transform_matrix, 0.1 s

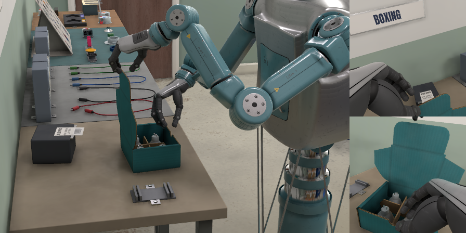R 463 -9 94, 9 54 -84, 100 -5 8, 14, tips 15 32 125, 21 61 126, 4 61 125. L 595 29 285, 12 -49 -86, -99 1 -14, 20, tips 15 -29 124, 21 -65 125, 4 -64 125. Base. Camera 880 1497 724, -26 -90 -36, -96 28 0
right matrix: -0.002 0.996 0.090 0.463 0.839 -0.048 0.542 -0.009 0.545 0.076 -0.835 0.094; gripper: 0.014; thumb: 0.015 0.032 0.125; index: 0.021 0.061 0.126; middle: 0.004 0.061 0.125
left matrix: -0.076 -0.990 0.119 0.595 -0.870 0.007 -0.493 0.029 0.487 -0.141 -0.862 0.285; gripper: 0.020; thumb: 0.015 -0.029 0.124; index: 0.021 -0.065 0.125; middle: 0.004 -0.064 0.125
base: 0.000 0.000 0.000

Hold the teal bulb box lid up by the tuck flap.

right matrix: -0.003 0.996 0.090 0.463 0.839 -0.047 0.542 -0.010 0.544 0.077 -0.835 0.094; gripper: 0.015
left matrix: -0.073 -0.990 0.121 0.596 -0.869 0.003 -0.495 0.029 0.490 -0.141 -0.860 0.283; middle: 0.004 -0.064 0.126
